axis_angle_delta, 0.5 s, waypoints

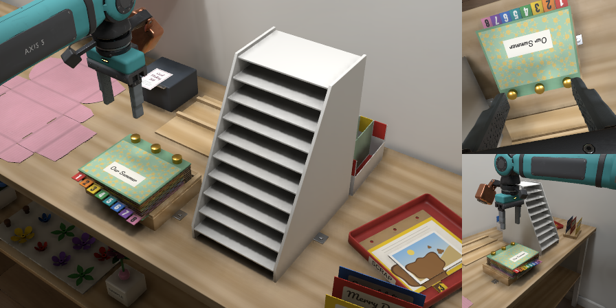R 777 -59 226, 0 0 -100, 19 98 0, 70. Base. Camera -2 -709 884, 69 37 -62, 46 -89 -2

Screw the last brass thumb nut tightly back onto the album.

position: -0.4 0.8 0.6; rotation: 0.01 0.27 0.96 0.6
base: 0.0 0.0 0.0
